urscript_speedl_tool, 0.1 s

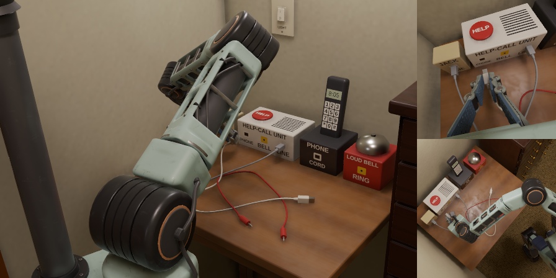R 12 642 1260, 43 78 45, 74 -2 -67, 14. Camera 707, -3 46 89, 100 7 0

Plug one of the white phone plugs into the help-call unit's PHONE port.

speedl(in_tool([0.006, -0.009, -0.001, 0.12, 0.00, 0.01]), a=5)
rq_move(240)
